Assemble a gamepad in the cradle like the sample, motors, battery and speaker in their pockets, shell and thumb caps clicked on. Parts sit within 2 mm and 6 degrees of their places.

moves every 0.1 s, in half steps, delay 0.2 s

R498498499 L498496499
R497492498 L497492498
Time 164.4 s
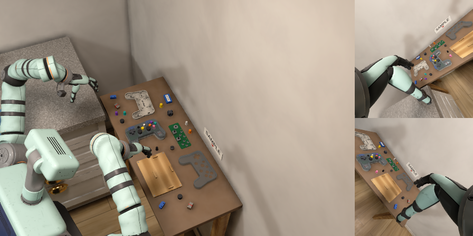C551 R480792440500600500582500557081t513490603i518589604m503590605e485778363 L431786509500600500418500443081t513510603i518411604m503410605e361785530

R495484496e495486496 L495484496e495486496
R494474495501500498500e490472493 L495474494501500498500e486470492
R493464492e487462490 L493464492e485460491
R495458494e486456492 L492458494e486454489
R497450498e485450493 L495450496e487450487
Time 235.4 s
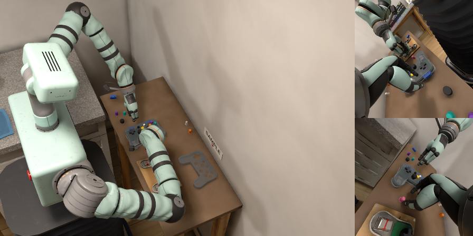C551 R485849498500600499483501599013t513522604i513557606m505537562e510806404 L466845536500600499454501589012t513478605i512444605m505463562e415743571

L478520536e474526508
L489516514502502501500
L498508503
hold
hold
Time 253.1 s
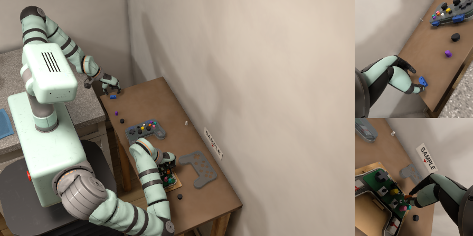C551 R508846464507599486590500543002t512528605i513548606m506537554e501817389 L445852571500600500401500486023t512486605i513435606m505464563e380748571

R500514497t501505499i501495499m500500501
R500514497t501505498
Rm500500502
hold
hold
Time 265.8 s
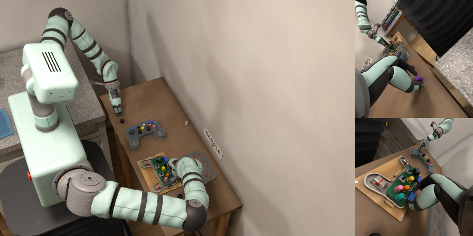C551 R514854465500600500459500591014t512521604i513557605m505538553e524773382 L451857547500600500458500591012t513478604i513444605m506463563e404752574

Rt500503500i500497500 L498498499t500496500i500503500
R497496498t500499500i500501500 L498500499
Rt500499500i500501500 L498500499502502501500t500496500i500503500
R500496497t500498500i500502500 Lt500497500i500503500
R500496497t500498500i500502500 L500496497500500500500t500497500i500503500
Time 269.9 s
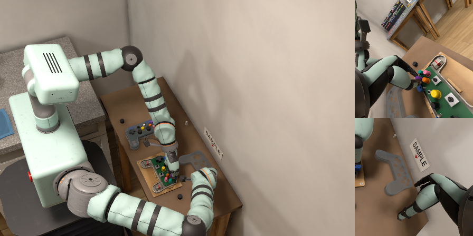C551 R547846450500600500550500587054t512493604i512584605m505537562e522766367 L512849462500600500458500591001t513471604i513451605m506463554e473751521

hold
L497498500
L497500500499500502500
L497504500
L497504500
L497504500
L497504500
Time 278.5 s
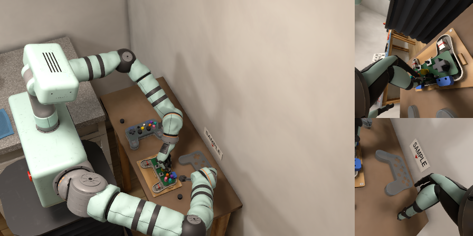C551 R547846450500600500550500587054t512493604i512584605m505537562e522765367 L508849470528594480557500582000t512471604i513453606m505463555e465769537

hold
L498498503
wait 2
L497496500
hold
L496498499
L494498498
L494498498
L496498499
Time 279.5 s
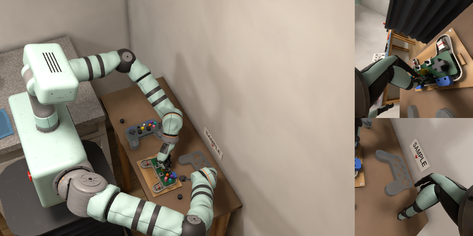C551 R547846450500600500550500587054t512493604i512584605m505537562e522765367 L508849470528594480557500582000t512471604i513453606m505463555e465769537

L497500500499500502500
L497504500
L497506500500500500500
L496506502
Lt503493498i501507498
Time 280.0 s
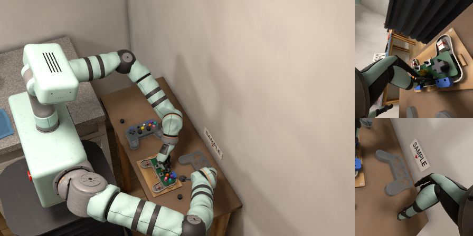C551 R547846450500600500550500587054t512493604i512584605m505537562e522765367 L508850469527594480557501582000t512470604i513453606m505463555e465770536

hold
hold
Lt501495498i501505498
Lt500498499i500502499
L497496500t499501500i500499500
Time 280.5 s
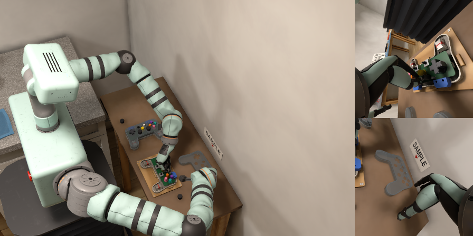C551 R547846450500600500550500587054t512493604i512584605m505537562e522765367 L508851470527594480557501582000t513470604i513453606m505463554e465770536

Li500499500
L497496500t500502500i500498500
Lt500503500i500498500
L497496500t500505500i499493500m500500501
L497494500t500504500i499494500m500499503
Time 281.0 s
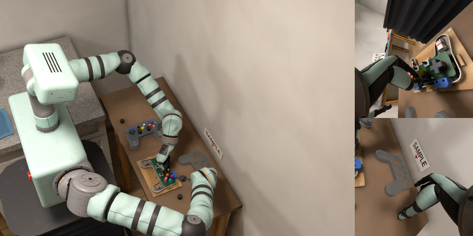C551 R547846450500600500550500587054t512493604i512584605m505537562e522765367 L508851470527594480557501582003t513473604i513451606m505463554e465770536

L497484500t500501500m500500504
L497474500i500499500
R495496509500506500500 L496470502m500500503
R494498521500512500500 L494472505500498500500
R491498551500528500500 L485480516502490501500m500500502
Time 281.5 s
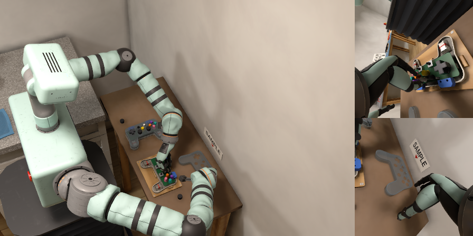C551 R547846451499600500552500586054t512493604i512584605m505537562e522766367 L508847470527594480557501582009t513476604i513446606m505463559e465767537

R487498579498546499500 L476492532502482504500t500502500i500498499m500500502
R486500597500556497500 L457498555504470508500t500506500i500494499
R484504599501556498500 L440498578504458511500i500494500
R486512577501544498500 L429496589503450512500m500500501
R489516547500528497500 L426496592505448514500
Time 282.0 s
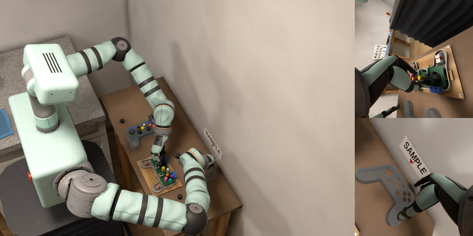C551 R544847471499600500581501558054t512493604i512584605m505537562e524778387 L499845482526596489537500593015t513480604i513441605m505463561e457759549

R493514520500514497500 L426498592503446515500
R498506503 L429498589501446516500
R498502499 L431496590501446516500
L429498592499448514500
L428500594496448515500
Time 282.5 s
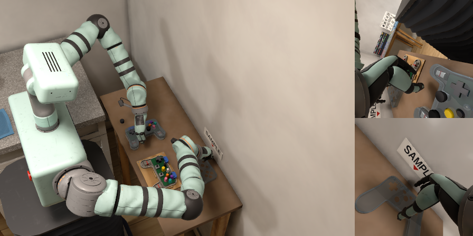C551 R543850478500600500588500547054t512493604i512584605m505537562e523782395 L479845508515599501486501599017t513481604i513440605m505463562e435748565

L430498595496448515500
R498496499 L436498587495452514500
L444500573494458511500
L461512551497470508500
L478522529499482504500
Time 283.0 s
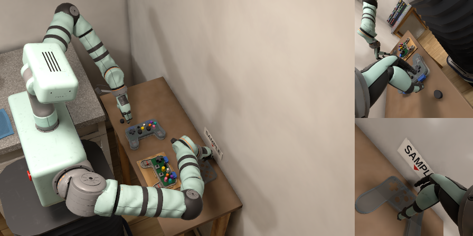C551 R543850478500600500588500547054t512493604i512584605m505537562e523782395 L460845532503600500442501582017t513481604i513440605m505463562e406745573

L491524511
L499520502
L498510499
hold
L498498496500500500500
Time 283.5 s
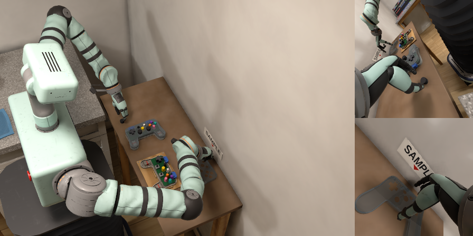C551 R543851478500600500588500547054t512493604i512584605m505537562e523782395 L458851537500600500436501577017t513481604i513440605m505463562e403750574

hold
L500496497
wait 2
R501498496 L501496496
R500498493
hold
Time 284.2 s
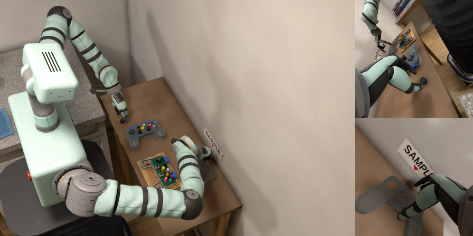C551 R543850478500600500588500547054t512493604i512584605m505537562e523782395 L457851536500600500436501577017t513481604i513440605m505463562e403750574

hold
hold
R498512499
R501526498t500504500i500495500
R501528498t500509500i500493500
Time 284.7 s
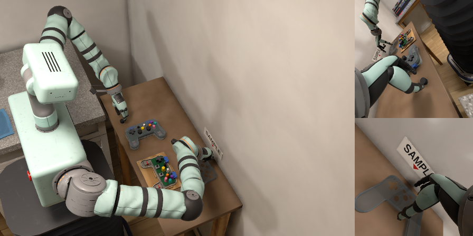C551 R543852477500600500588500547054t512493604i512584605m505537562e522783395 L458851536500600500436501577017t513481604i513440605m505463562e403750574

R498522499t500511500i500493500
R497512498t500504500i500494501
R498504496t500502500i500497501
R500500497t501507501i501490501e502496504
Rt501516500i501483499m500500497
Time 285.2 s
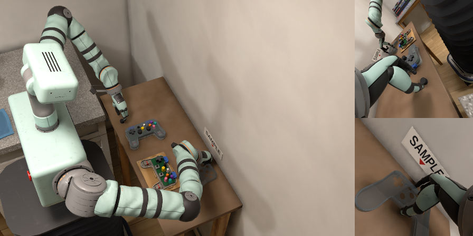C551 R543857477500600500588500547042t513502604i512576605m505537562e521787396 L458851536500600500436501577017t513481604i513440605m505463562e403750574

Rt501522499i502477498
R500496497i502479498
R500486497t501522498m500500497
R497470498
R492444497i501479498m500500497
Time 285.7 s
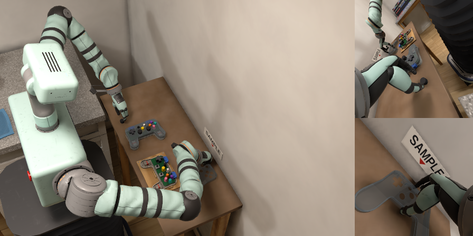C551 R544857477500600500588500547040t513503605i513574605m505537559e522785396 L458851536500600500436501577017t513481604i513440605m505463562e403750574

R485428496
R468440493500502500500m500500498
R447464490e505482496
R427482487500504500500m500500498e502496501
R410494486e496510505 L500496497
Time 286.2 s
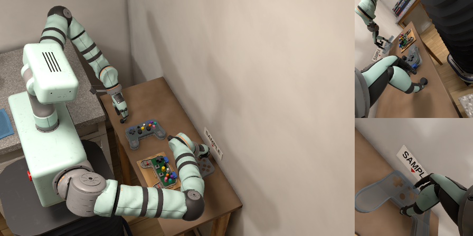C551 R537843476501600500589499546040t513503604i513574605m505537555e524778393 L458851536500600500436501577017t513481604i513440605m505463562e403750574

R401500484499504502500e494518511
R402498483499504502500m500501499e494520518
R411500485500504500500e494522521
R424502487
R449516491499502502500
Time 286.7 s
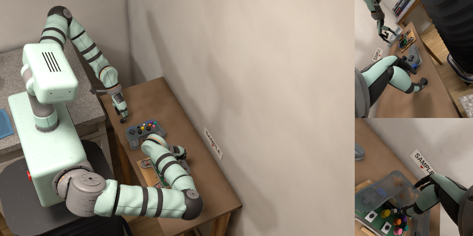C551 R512843472501600500590499543040t513503604i513574605m505537553e523783396 L458851536500600500436501577017t513481604i513440605m505463562e404750574

R469528494
R485528496
R495520496
R500510497
R500502497
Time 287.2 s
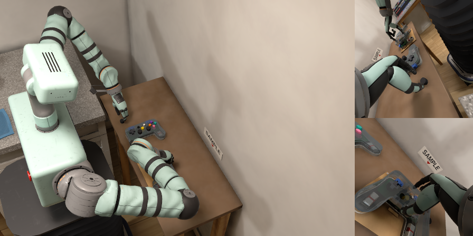C551 R504848471500600500591500542040t513503604i513574605m505538553e521788399 L458851536500600500436501577017t513481604i513440605m505463562e404750574

hold
hold
R498498499500502500500
R497500498t503522499
R497500498501502498500
R500500497
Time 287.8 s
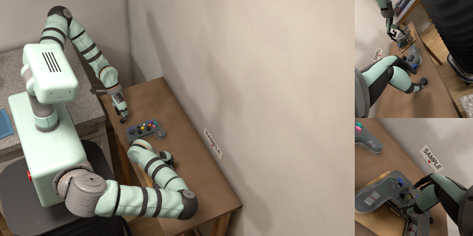C551 R504850471500600499591500541040t513503604i513574605m505538553e520790399 L458851536500600500436501577017t513481604i513440605m505463562e404750574

R500502497
R500504497
R498506499t500522498
R498508499
R500508497
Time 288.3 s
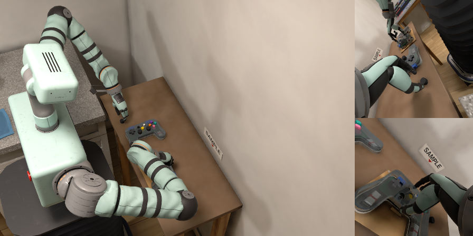C551 R504851471501600500591499541040t514503605i513574605m505538553e519791399 L458851536500600500436501577017t513481604i513440605m505463562e404750574

R498506496
R498506496
hold
hold
hold
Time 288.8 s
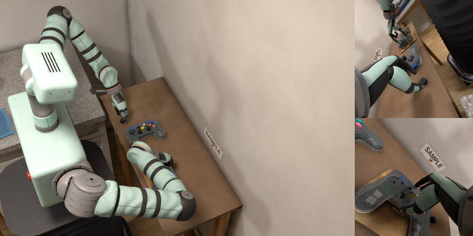C551 R504852471501600500591499541040t514503604i513574605m505538553e519791399 L458851536501600500436501577017t513481604i513440605m505463562e404750574

hold
hold
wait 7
Rt499522499
hold
hold
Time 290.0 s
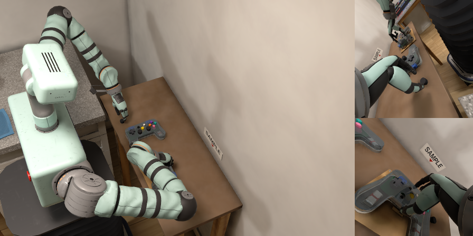C551 R504852471501600500591499541040t514503604i513574605m505538553e519791399 L458851536500600500436501577017t513481604i513440605m505463562e404750574

hold
R500498497
R500494497
R500486497t502522498
R500480497
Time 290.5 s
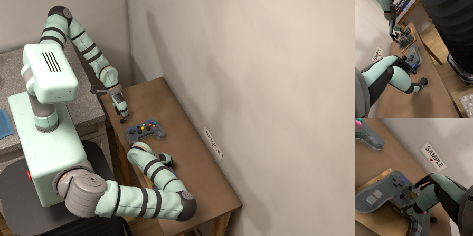C551 R504853471501600500591500541040t512503605i513574605m505538553e519792399 L458851536500600500436501577017t513481604i513440605m505463562e404750574

R500480497
R500484497
R498490499
Re501492506
hold
